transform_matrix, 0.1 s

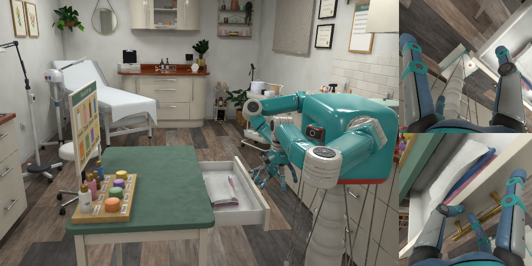R 350 -92 776, 80 13 -59, -59 -8 -81, 11, tips 0 -10 121, 92 0 112, 0 14 123, -96 0 109. L 317 214 923, 0 -1 -100, 100 7 0, 126, tips 0 73 123, 95 0 109, 0 -73 123, -97 0 108. Base. Camera 583 1290 1426, 2 -96 -29, -100 -3 2
right matrix: 0.153 -0.587 0.795 0.350 -0.988 -0.084 0.128 -0.092 -0.008 -0.806 -0.592 0.776; gripper: 0.011; thumb: 0.000 -0.010 0.121; index: 0.092 0.000 0.112; middle: 0.000 0.014 0.123; ring: -0.096 0.000 0.109
left matrix: -0.071 0.997 0.001 0.317 0.997 0.071 -0.007 0.214 -0.007 0.000 -1.000 0.923; gripper: 0.126; thumb: 0.000 0.073 0.123; index: 0.095 0.000 0.109; middle: 0.000 -0.073 0.123; ring: -0.097 0.000 0.108
base: 0.000 0.000 0.000

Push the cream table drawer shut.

right matrix: 0.154 -0.567 0.809 0.365 -0.988 -0.082 0.130 -0.090 -0.007 -0.820 -0.573 0.775; gripper: 0.015; thumb: 0.000 -0.015 0.124; index: 0.096 0.000 0.108; ring: -0.097 0.000 0.109
left matrix: -0.071 0.997 0.000 0.318 0.997 0.071 -0.007 0.214 -0.007 0.000 -1.000 0.923; thumb: 0.000 0.073 0.124; index: 0.097 0.000 0.108
